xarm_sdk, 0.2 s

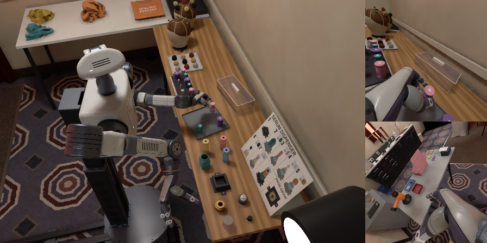R 344 -496 433, 61 -61 -51, -79 -46 -41, 96, tips 15 -12 123, 21 106 124, 4 106 125, -13 107 122, -28 104 102. L 528 355 109, 77 -12 -62, -16 -99 -1, 14, tips 15 -26 124, 15 -65 125, 7 -44 68, -10 -40 60, -21 -39 54. Base. Camera 375 -999 1439, -1 68 -74, 100 -3 -5
right.set_servo_cartesian([344.2, -495.9, 432.8, -141.4, -49.4, -91.1])
right.set_gripper_position(850)
right.move_thumb(14.9, -12.0, 123.1)
right.move_index(21.1, 105.6, 124.2)
right.move_middle(3.9, 106.3, 125.3)
right.move_ring(-12.6, 106.7, 121.6)
right.move_little(-28.1, 104.4, 102.2)
left.set_servo_cartesian([528.3, 354.8, 108.8, -179.4, -51.5, -9.9])
left.set_gripper_position(122)
left.move_thumb(15.3, -25.9, 124.2)
left.move_index(14.9, -65.5, 125.4)
left.move_middle(6.7, -43.8, 67.6)
left.move_ring(-9.8, -40.0, 59.8)
left.move_little(-21.2, -39.3, 54.2)
base.move(0.0, 0.0, 0.0)

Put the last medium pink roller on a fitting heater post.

right.set_servo_cartesian([343.8, -495.5, 433.1, -141.4, -49.4, -91.1])
left.set_servo_cartesian([500.5, 392.6, 140.8, -179.4, -51.5, -3.9])
left.set_gripper_position(5)
left.move_thumb(16.3, -40.2, 120.4)
left.move_index(16.9, -51.3, 121.4)
left.move_middle(6.7, -43.8, 65.3)
left.move_ring(-9.9, -41.1, 57.5)
left.move_little(-21.2, -40.4, 52.8)
base.move(0.0, 0.1, 0.0)
